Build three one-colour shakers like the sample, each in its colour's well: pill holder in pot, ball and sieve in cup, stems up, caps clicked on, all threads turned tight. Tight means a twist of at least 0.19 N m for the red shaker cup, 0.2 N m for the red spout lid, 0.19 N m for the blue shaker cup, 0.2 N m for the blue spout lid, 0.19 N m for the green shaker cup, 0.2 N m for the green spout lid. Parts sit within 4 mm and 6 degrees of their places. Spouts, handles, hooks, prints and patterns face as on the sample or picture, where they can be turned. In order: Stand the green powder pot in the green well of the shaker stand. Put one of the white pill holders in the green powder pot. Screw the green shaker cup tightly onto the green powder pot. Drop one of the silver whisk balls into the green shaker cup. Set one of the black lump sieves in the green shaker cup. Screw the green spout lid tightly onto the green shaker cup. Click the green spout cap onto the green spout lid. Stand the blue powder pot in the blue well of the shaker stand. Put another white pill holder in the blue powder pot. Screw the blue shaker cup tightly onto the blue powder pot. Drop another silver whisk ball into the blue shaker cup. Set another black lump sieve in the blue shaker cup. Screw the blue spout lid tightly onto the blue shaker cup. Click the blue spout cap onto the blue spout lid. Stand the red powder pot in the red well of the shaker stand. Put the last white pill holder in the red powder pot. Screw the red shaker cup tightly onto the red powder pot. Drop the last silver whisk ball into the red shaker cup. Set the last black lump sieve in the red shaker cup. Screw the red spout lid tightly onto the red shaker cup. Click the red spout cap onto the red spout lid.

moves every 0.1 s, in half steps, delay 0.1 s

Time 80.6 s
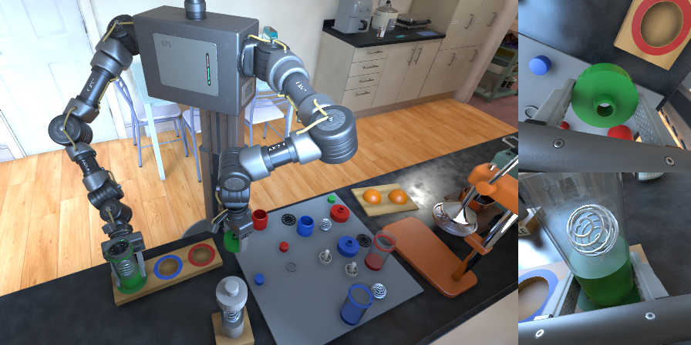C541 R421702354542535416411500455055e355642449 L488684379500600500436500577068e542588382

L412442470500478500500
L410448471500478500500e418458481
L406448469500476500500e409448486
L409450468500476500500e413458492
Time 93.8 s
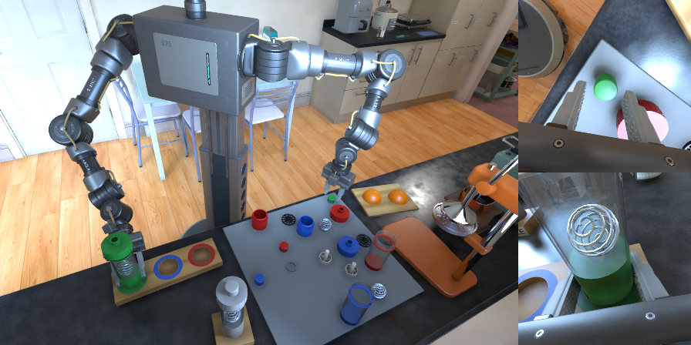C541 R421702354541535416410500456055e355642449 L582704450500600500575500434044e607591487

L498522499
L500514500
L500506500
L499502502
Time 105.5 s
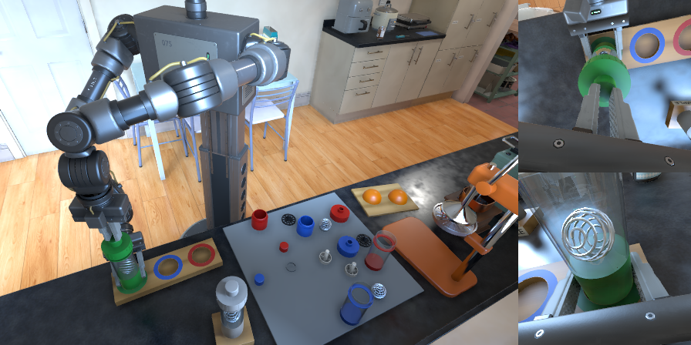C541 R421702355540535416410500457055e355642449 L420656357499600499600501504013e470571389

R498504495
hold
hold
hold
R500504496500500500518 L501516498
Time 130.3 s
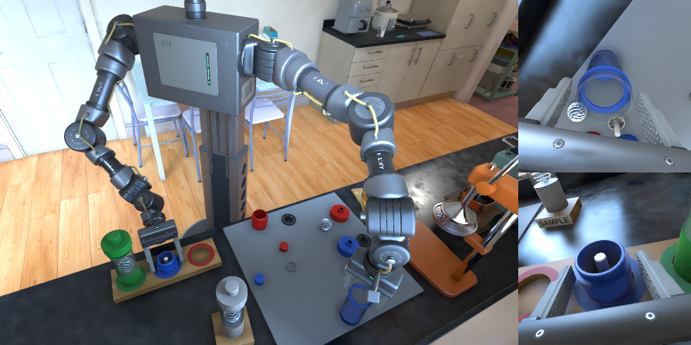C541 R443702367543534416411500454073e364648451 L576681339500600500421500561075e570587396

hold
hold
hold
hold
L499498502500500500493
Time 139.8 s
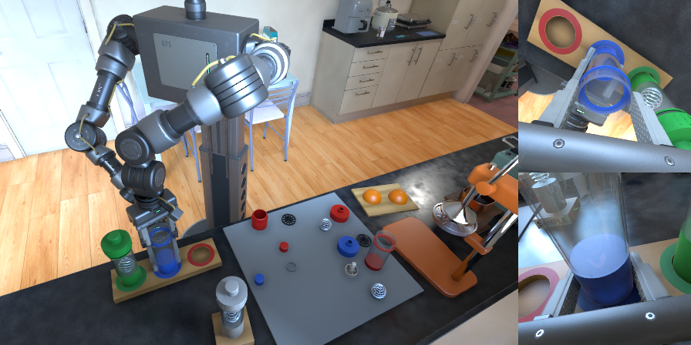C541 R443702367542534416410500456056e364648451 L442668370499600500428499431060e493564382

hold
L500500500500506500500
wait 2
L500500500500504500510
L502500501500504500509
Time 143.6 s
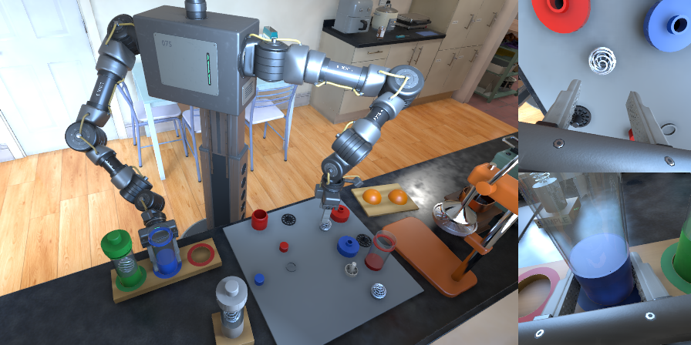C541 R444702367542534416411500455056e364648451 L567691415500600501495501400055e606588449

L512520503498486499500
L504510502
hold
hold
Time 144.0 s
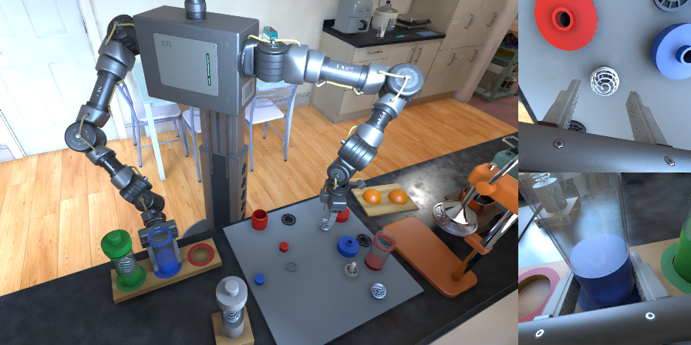C541 R444702367542534416411500455056e364648451 L570695416500600500503500400055e606588449

L498500499
hold
L500506500
L499518502
L499530502
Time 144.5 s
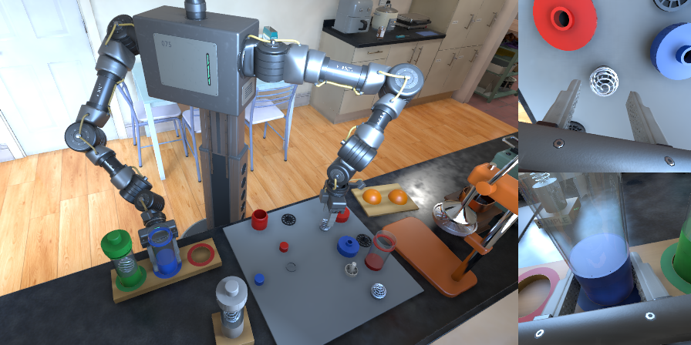C541 R444702367542534416411500455056e364648451 L570697416500600500503500400055e605588448

L497538501e492500465
L500536500e491502463
L499528502
L499518502
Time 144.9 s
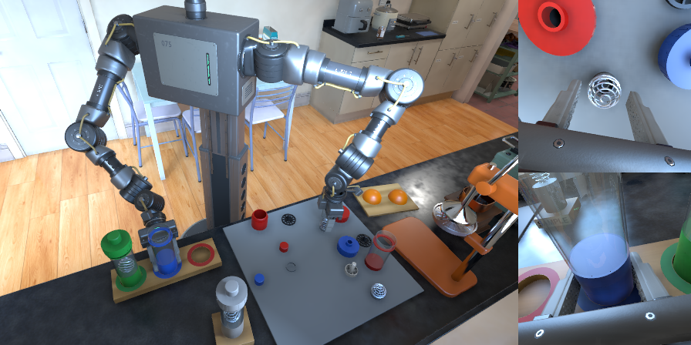C541 R444702367542534416411500455056e364648451 L570704416500600500503500400055e603588441

hold
L500502500
L500500500500500500482
hold
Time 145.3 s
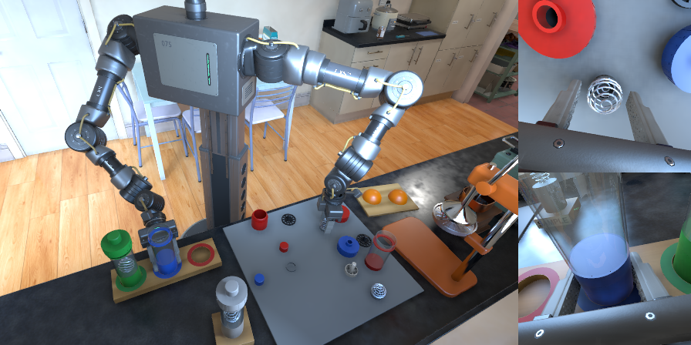C541 R444702367542534416411500455056e364648451 L570705416500600500503500400052e603589440

hold
hold
L500498500
R500496500 L498486499500500500496
R500490500 L496472498
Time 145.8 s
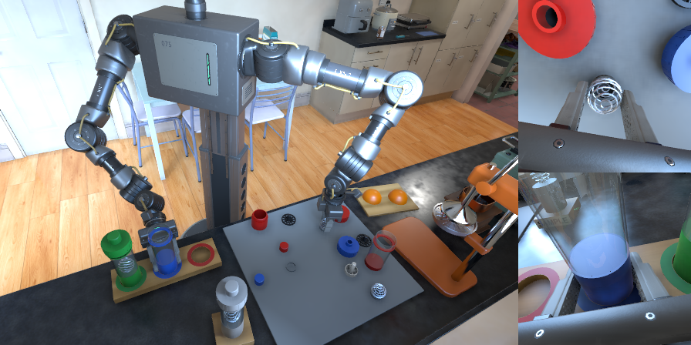C541 R444702367542534416411500455056e364648451 L570705416500600500503500400040e603588441

R500482500 L483454494500494500500
R499478502 L463438489500490500500
R505480504503500495500 L442430482500488500500
R512484508505500489500 L425432471501486498500
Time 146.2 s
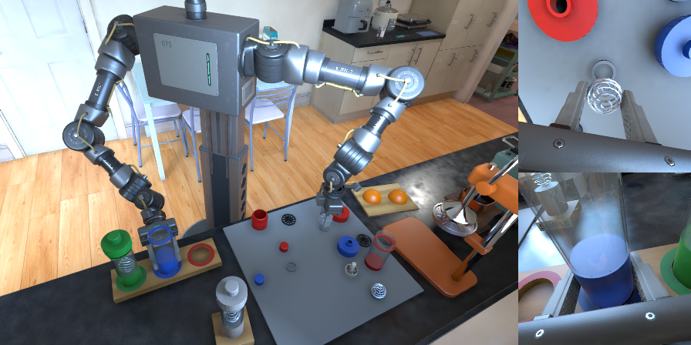C541 R444698367542535416411500455056e362647450 L565694414500600500508500400040e604587442

R522490515511500481500 L412436466501486498500
R533494520516500475500 L407442463502488501500
R539492525519500469500 L406448465502488501500
R540488528520500467500 L405450467500488500500e440492397
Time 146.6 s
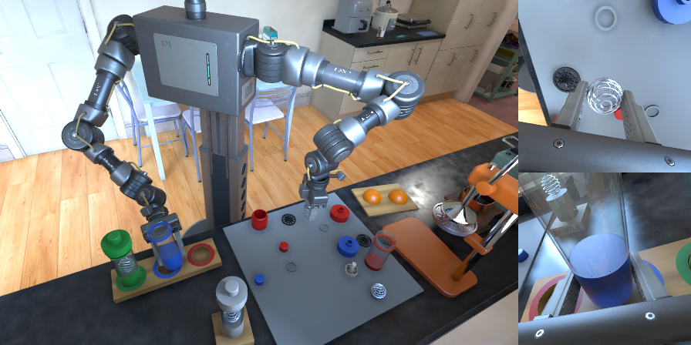C541 R449696370548535419412518456056e363649451 L546681407500600500517500401040e596588426

R542482528520500467500 L402452465500486500500e427480391
R538480527520500467500e504508506 L400454464500486500500e418464393
R536478526520500467500e503508508 L400456464501488498500e408448399
R534476522522500468500e505508509 L400456464500488500500e401438409
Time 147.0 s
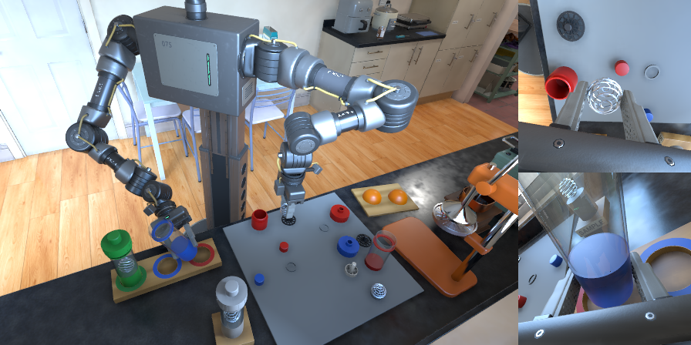C541 R458693376556534424420545461056e363651453 L525671400500600500527500404040e579581403

R529478518517500473500 L402460465500486500500e401438425
R522480515512500479500 L402462465500486500500e397440436
R513486510506498487500 L402462463500488500500e398450448
L399462461499488502500e401460458
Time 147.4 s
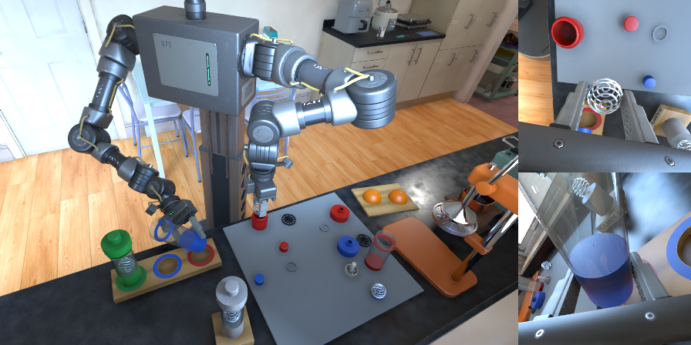C541 R464689380562532428430563467056e364652455 L504662392501600500536500407040e556568389

R500500500500500500500 L398466463499486502500e406470465
R500500500 L398468463500486500500e404474470
L399470461500488500500e403476476
L398472463500488500500e405478482
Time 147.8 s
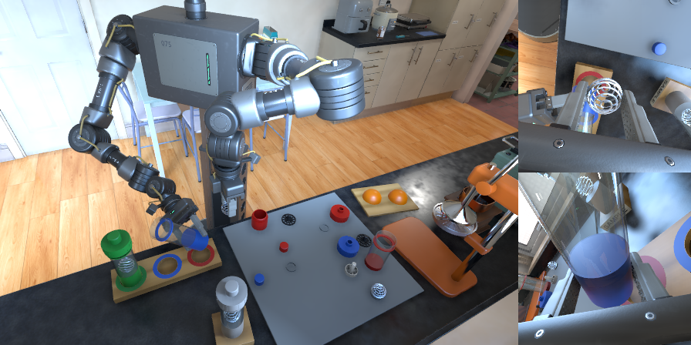C541 R464689380563532429431564467056e364652455 L482655384501600500545500411040e535562383

L396472462499488502500e400466491
L396476462499488502500e397464498
L399480461499486502500
L404486464500486500500
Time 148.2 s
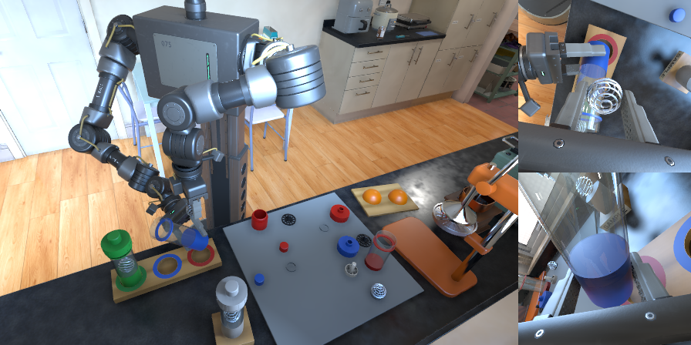C541 R464688380563532429430564467056e364652455 L460650376500600501553500415040e513556382

L419496471498488499500
L432504475497488501500
L457510484499488502500
L476516491500488500500
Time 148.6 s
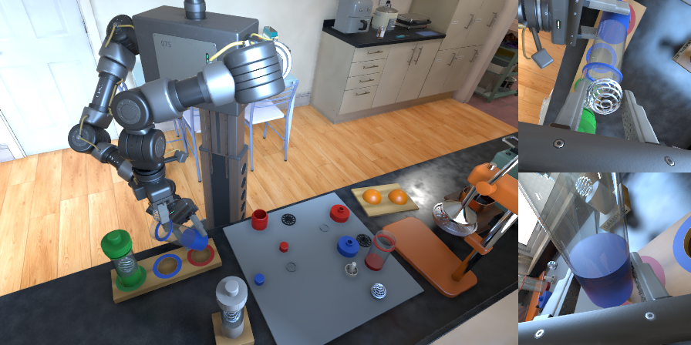C541 R464688380563532429430564467056e364652455 L443649370500600500561500421040e499558382

L491512496500492500500
hold
hold
hold
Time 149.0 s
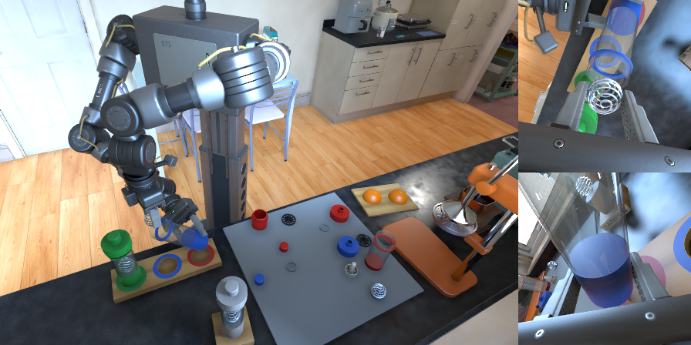C541 R464688380563532429430564467056e364652455 L441651369500600501564500423040e497560382

L502516501
L503532499
L501532498497498501500
L500522500497498501510
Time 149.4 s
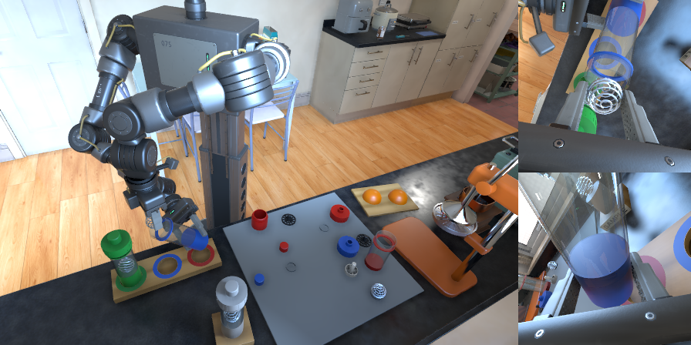C541 R464688380563532429430564467056e364652455 L441655369500600501564500424040e497563381

L501512503500500500507
hold
hold
L500496500
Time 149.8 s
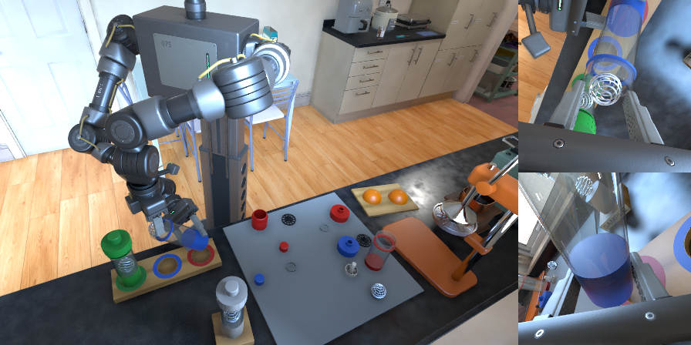C541 R464688380563532429430564467056e364652455 L441658369500600500565500424047e497564381

L501486498500494500500
R498500499 L504474500500486500500
R493506497495500506500 L517470506500482500500
R485512491491500515500 L533474513500482500481
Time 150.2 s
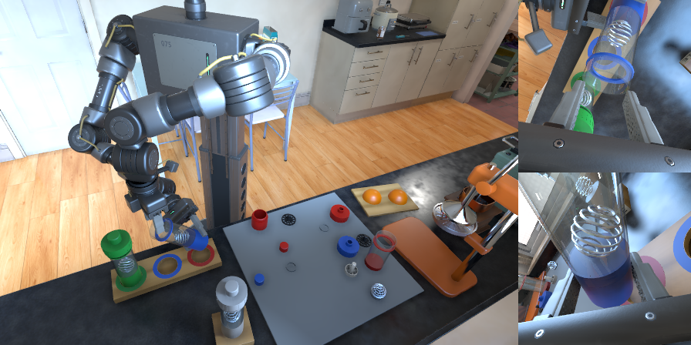C541 R464689380562532429430564467056e364652455 L442654369500600500570500428047e499562381

R476518484484500524500 L561484520500484500500
R469520481481500531500 L586496525500484500500
R465522477480500533500 L599506529500482500500
R461520475479500535500 L603512535500482500500e598502504
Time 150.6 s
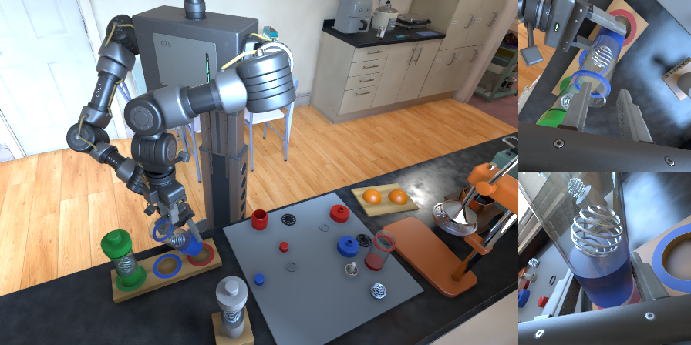C541 R458693376556534425420546461056e363650453 L456652373500600500578500437028e516561380

R459516474478500534500 L601518539500484500500e598506508
R458512476478500532500 L600520540501484498500e594514511
R458508476479502530500 L598524541503482499500e594518516
R460504477481502531500 L596528545503482499500
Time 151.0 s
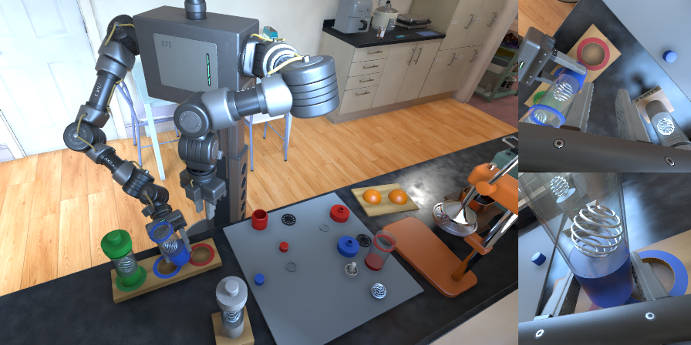C541 R449696371548535420412518456056e362648451 L478656381500600499585500448028e537563383

R473502483486500524500 L592530548500484500500
R482500487491500515500 L591532551500484500500
R489498495495500506500 L587534554500484500500
R496498500 L586538556501484498500
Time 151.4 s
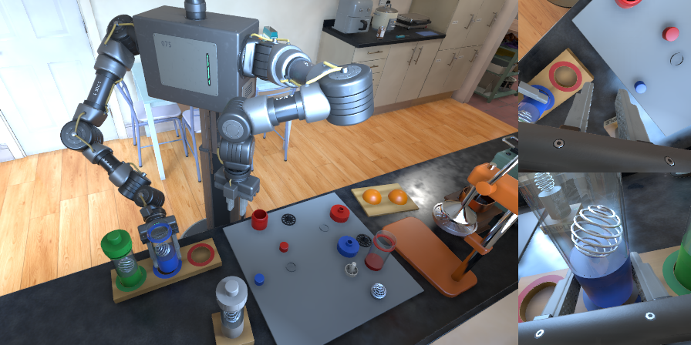C541 R444697367542535416411500455056e362646450 L498662391499600500591501459028e556570388

L583540559501482498500e573534538
L579542562500482500500e570534544
L577544562500484500500
L576548564500484500500
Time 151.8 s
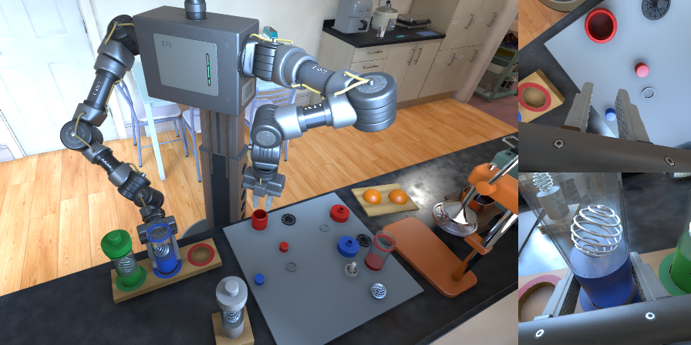C541 R443697367542535416411500455056e362646450 L516671403500600500596500471028e572578398

L571554564500482500500
L566558562500482500500
L560562557501484498500
L550564550500484500500e550548568
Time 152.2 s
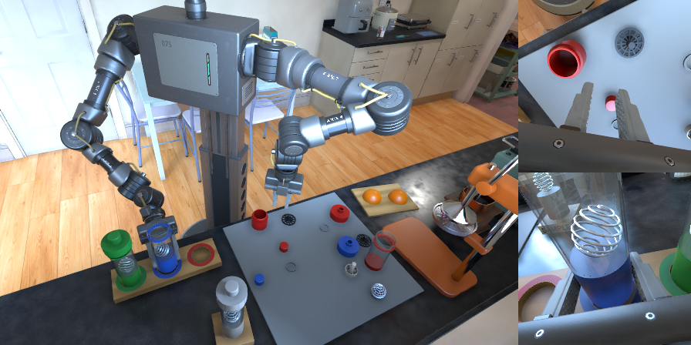C541 R444697367542535416411500455056e362646450 L531683416500600500599500484028e586588411

L537558535500484500500e538542555
L527554523500482500500e521530536
L513540510500482500500e505518513
L505528504500484500500e501510503
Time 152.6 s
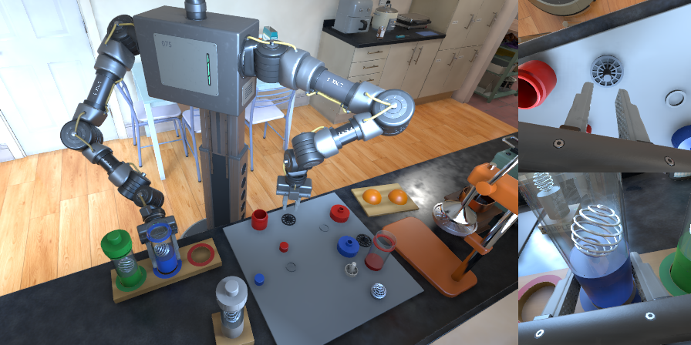C541 R444697367542535416411500455056e361646450 L538696423500600500600500496028e592595419

L499514502e499502497
Le499498497
hold
hold
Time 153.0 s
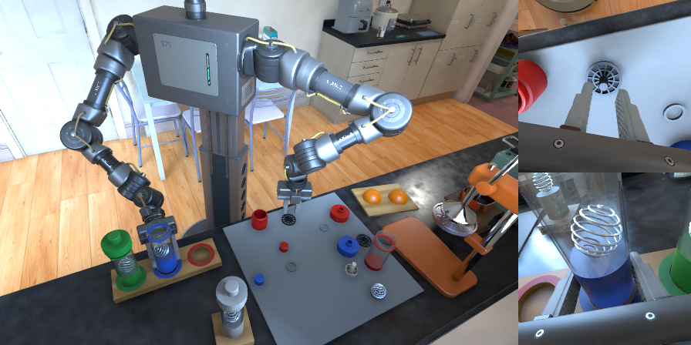C541 R443697367542535416411500455056e362646450 L538698423500600500600500501028e591595419

hold
hold
L497498501
hold
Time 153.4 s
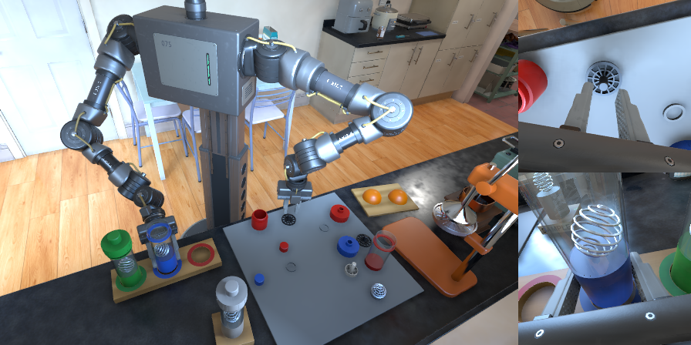C541 R444697367542535416411500455056e362646450 L538698424500600500600500501028e591595419

hold
hold
R498502499 L500510500
R497506501 L498520499
R499512502 L498526499
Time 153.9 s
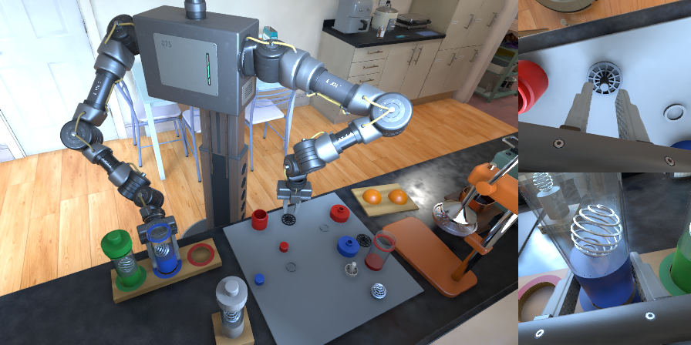C541 R443697367542535416411500455056e362647450 L538700423500600500600500502028e590596418

R499516502 L500528500
R499518502 L499524502
R499516502 L499514502
L499506502
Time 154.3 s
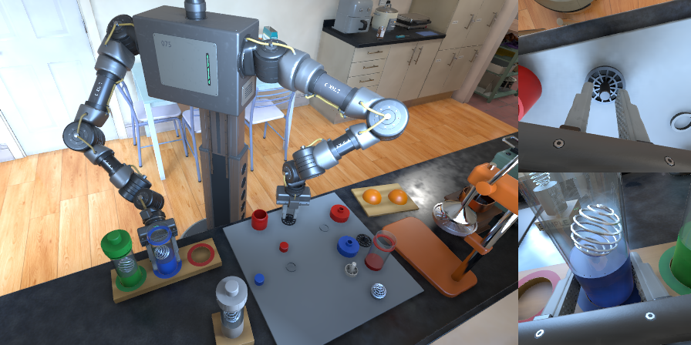C541 R443701367542535416411500455056e363648451 L538705423500600500600500501028e589599417

R500502500 L500502500
hold
L500500500500498500481
hold
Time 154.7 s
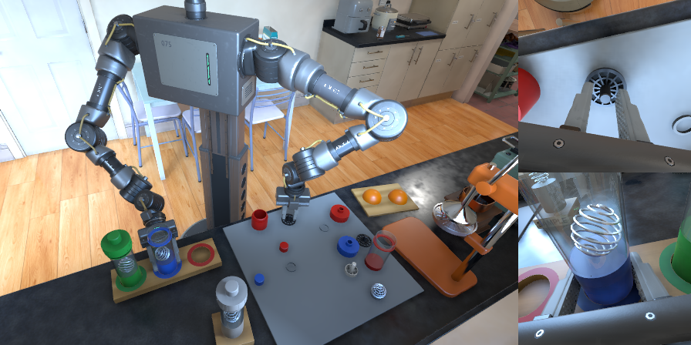C541 R443702367542534416411500455056e364649451 L538706423500600500600500502028e589599417

hold
hold
hold
hold
L500496500500500500496
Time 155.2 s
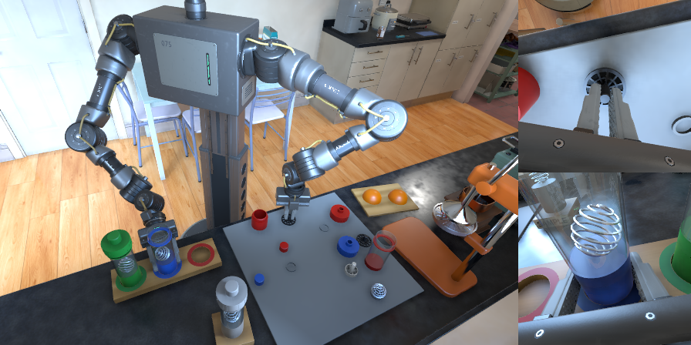C541 R443702367542534416411500455056e364649451 L538706423500600500600500502011e589599417

L500484500
L496470498
L482450492500494500500
L465438481500486500500
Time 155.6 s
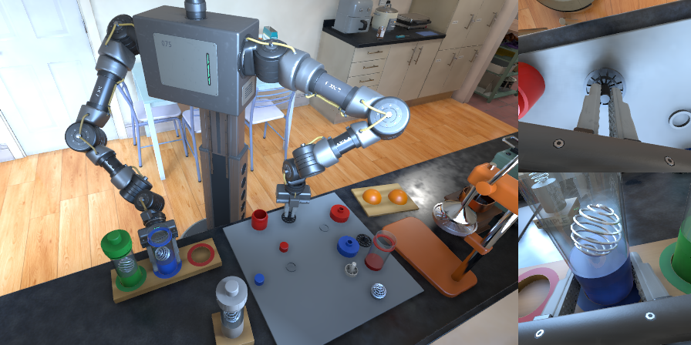C541 R443702367542534416411500455056e364649451 L537699423500600500600500504011e590596417

L444432469500482500500
L430432461501480498500
L423436453501482498500e414466411
L419442451501482498500e409460415
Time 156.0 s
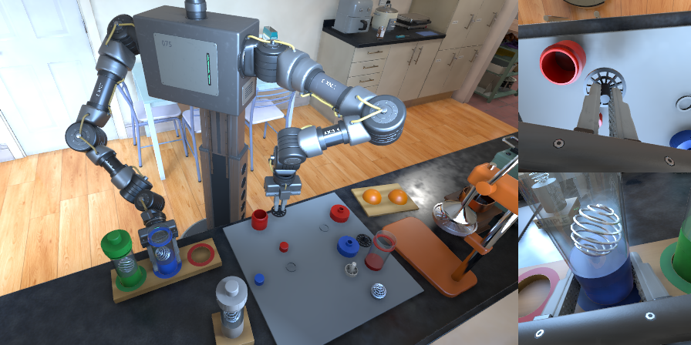C541 R443702367542534416411500455056e364649451 L523685415500600500598500517011e577591402

L415446451501482498500e406458423
L412448452500482500500e405454433
L412452452500480500500
L411454449500480500500
